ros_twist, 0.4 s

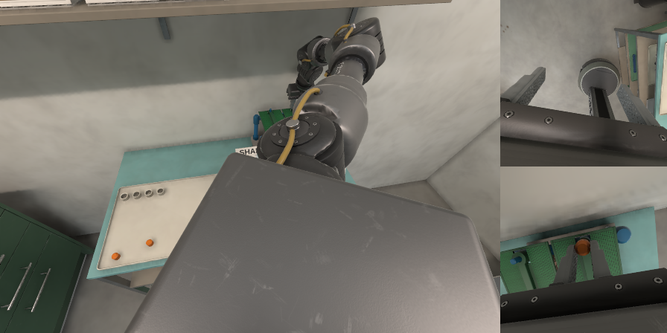R 157 -912 211, 16 -27 -95, -86 -50 0, 21. L 529 331 391, 0 0 -100, 0 -100 0, 110. Base. Head -70 51. Camera 76 -72 758, 22 -59 -78, -94 -34 0

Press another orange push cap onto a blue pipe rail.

right_twist: {linear: {x: 0.001, y: 0.000, z: -0.030}, angular: {x: 0.00, y: 0.00, z: 0.00}}
right_gripper: {position: 0.000}
left_twist: {linear: {x: 0.000, y: 0.000, z: 0.000}, angular: {x: 0.00, y: 0.00, z: 0.00}}
left_gripper: {position: 0.110}
cmd_vel: {linear: {x: 0.000, y: 0.000}, angular: {z: 0.000}}
head: {pan: 0.00, tilt: 0.00}
